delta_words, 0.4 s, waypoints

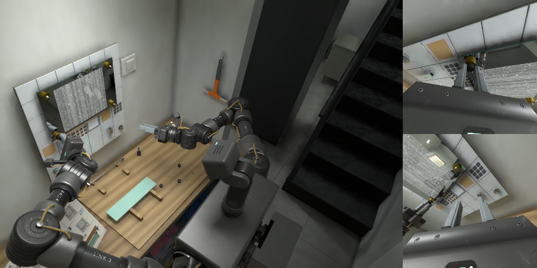R -143 923 949, -95 8 30, 30 54 79, 37. L -424 853 776, -61 16 77, 29 -87 41, 17. Base. Camera 1315, 8 70 71, 99 -12 0

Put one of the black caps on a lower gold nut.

R left 1 down 1 away 2 tipaway 0 L left 1 away 2 open 13 B500500500
